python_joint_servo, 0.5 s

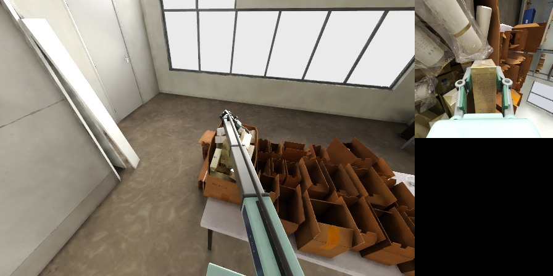R joints -19 85 278 289 -48 -96 15, 1040 158 224, 9 -75 -65, 2 -65 76, 42. Torso joints 674. Base. Camera 37 193 974, 74 21 -64, 27 -96 0
arm.servo_j([-0.328, 1.481, 0.278, 0.289, -0.843, -1.668, 0.262])
arm.gripper.move(0.042)
torso.move(0.674)
base.move(0.000, 0.000, 0.000)

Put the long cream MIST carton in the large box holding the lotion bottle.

arm.servo_j([-0.270, 1.569, 0.252, 0.263, -0.396, -1.491, 0.228])
arm.gripper.move(0.031)
